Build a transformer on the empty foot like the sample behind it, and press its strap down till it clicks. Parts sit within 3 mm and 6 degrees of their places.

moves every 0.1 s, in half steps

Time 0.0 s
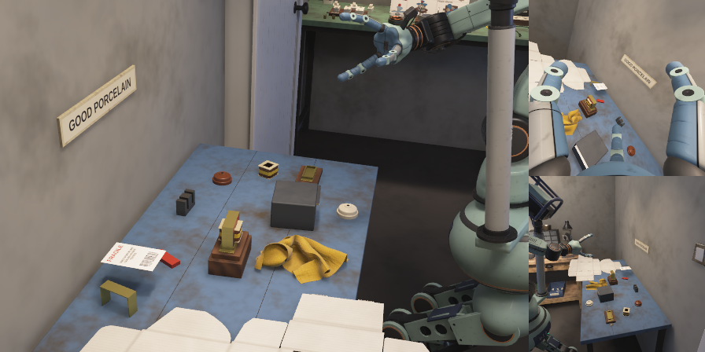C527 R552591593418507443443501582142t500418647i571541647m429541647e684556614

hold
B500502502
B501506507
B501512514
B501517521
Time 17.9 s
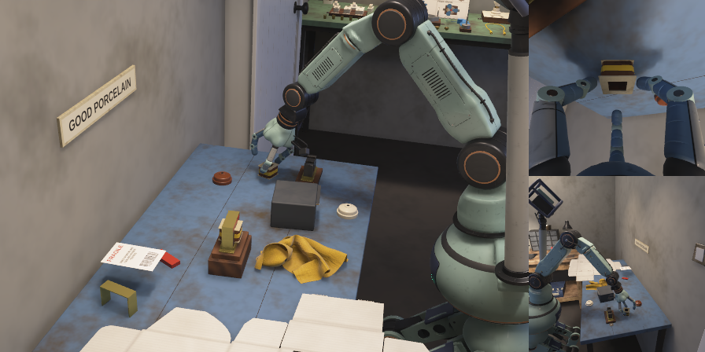C527 R504693659465591524413479456064t500460646i534520646m466520646e577576608

hold
hold
R500502500t500506500i494497499m505497500
Rt500512500i489494499m510494500
R500502500t500512500
R500502500t500512500i490494500m510494500
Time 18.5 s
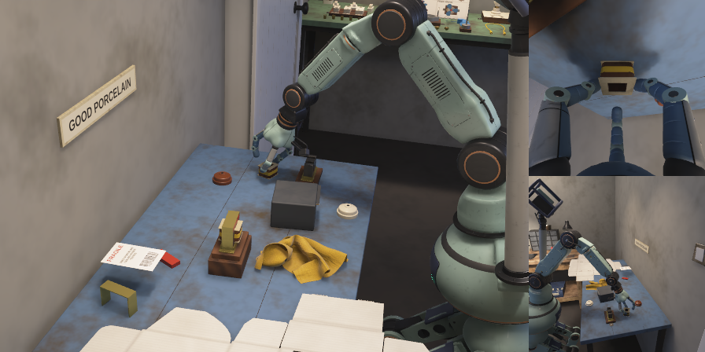C527 R504693659465591524413479456050t500467647i529518647m473516646e577576608

R500502500t500501500i500499500
R500502500t500503498i496495498m502499499
R500504500t500506497i491492496m504498498
Rt500509497i488490496m506496497
Ri490491496
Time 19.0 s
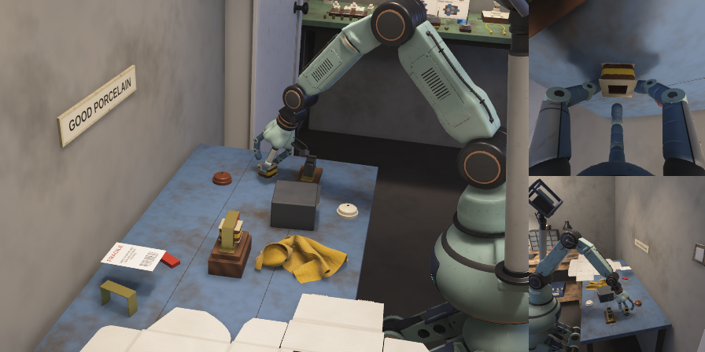C527 R504694659465591524413479456042t500468646i527519646m480512644e577577609

Rt500510498i490489496m505497498
hold
hold
R504486500500506500500
R512470500500512500500
R526456498500528500500
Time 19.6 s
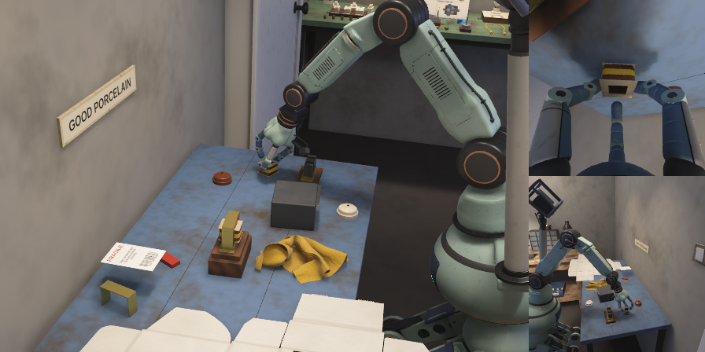C527 R505691660467591526411479459039t500469647i526519646m484509643e578575607

R542448497498544498500t500509497i492487496
R552450495500554498500
R556456495500558498500
R556458495500560498500
R560462495500562498500
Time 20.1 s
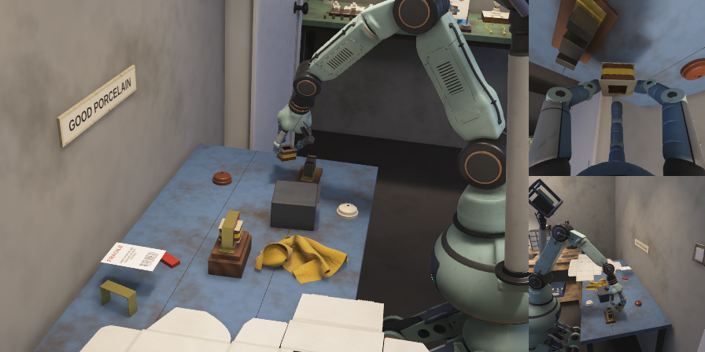C527 R520678659484591538402480507040t500468647i527518646m484509643e587566599

R560466493500564498500
R558474491500560498500
R550486493500552498500
R540498493500542498500
R528510494500530498500
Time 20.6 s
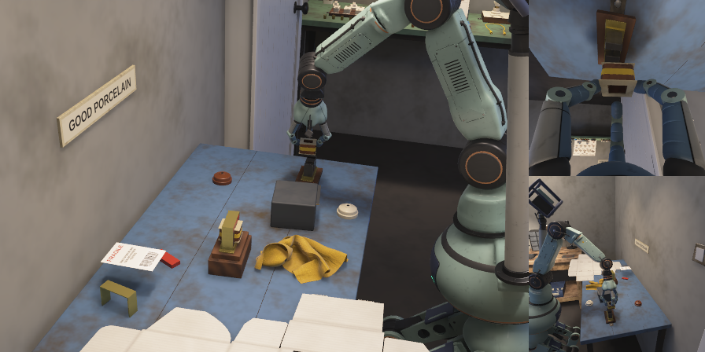C527 R535673657505591541419480554040t500468647i527518646m484510643e591563596

R514518498498516500500
R506514500
hold
Ri492487496
hold
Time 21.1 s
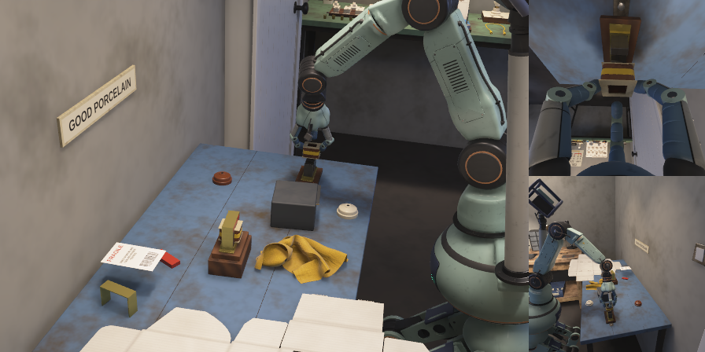C527 R537675657508591540423481560040t500468647i527518646m484510643e590564597

hold
hold
R500502498500502500500
R498506498500504500500
R498510500500504500500
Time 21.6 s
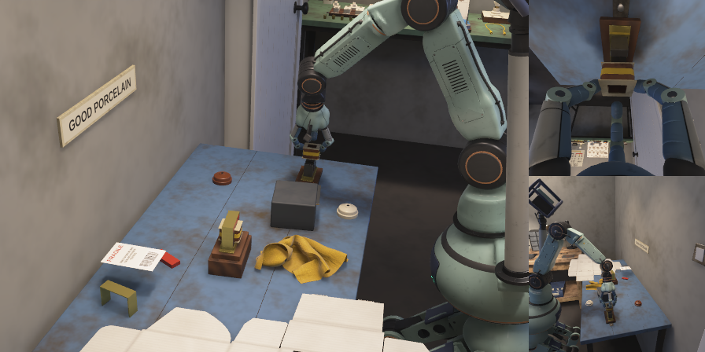C527 R537676657509591540423481561040t500468647i528518646m484510643e589564597

R498510500
R500510500
R500510500
R500510500
R500510498502500500500
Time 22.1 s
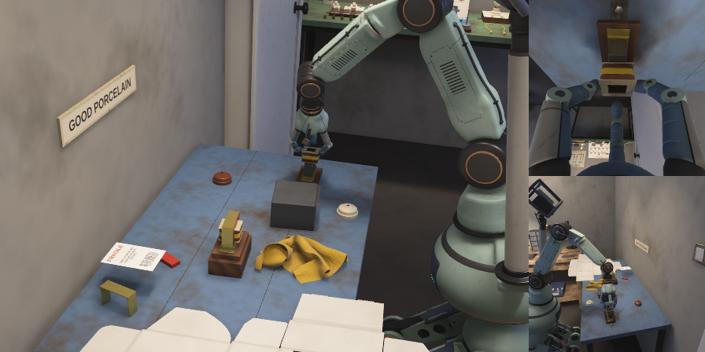C527 R537679657509591540424481562040t500468647i528517646m484510643e588566598

R500510498504500500500
R500510498504500498500
R500512498504500498500
R500512496506500500500
R500510496506500500500
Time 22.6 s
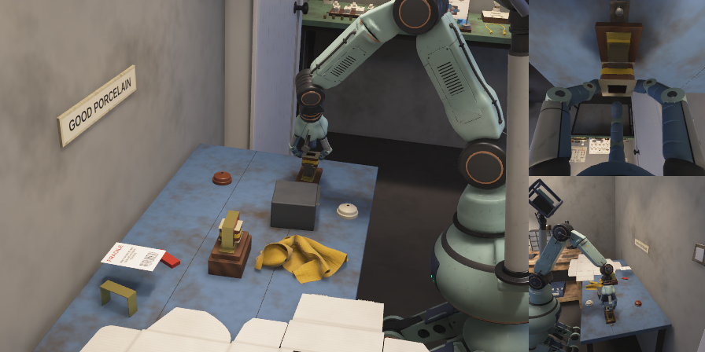C527 R537682656510589544424478561040t500468647i528517646m484510643e585567598

R500510498
R500510500
R500510500
R500510500
R500510500i493487496
